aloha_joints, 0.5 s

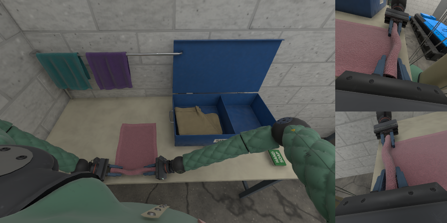R joints 66 9 -133 101 62 13 167, 350 245 16, -34 86 -39, 92 38 4, 26. L joints 48 79 -128 111 36 38 170, 296 384 16, 35 -86 -38, -93 -36 -3, 29. Torso joints 923. Base. Head 20 49. Camera 133 34 859, 61 22 -76, 34 -94 0
[0.844, 1.382, -2.226, 1.930, 0.629, 0.660, 2.975, 0.26, 1.152, 0.165, -2.324, 1.761, 1.085, 0.235, 2.909, 0.24, 0.923, 0.000, 0.000, 0.000, 0.351, 0.851]

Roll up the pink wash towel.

[0.843, 1.384, -2.224, 1.934, 0.633, 0.647, 2.969, 0.20, 1.153, 0.164, -2.324, 1.760, 1.086, 0.233, 2.910, 0.20, 0.923, 0.000, 0.000, 0.000, 0.350, 0.851]
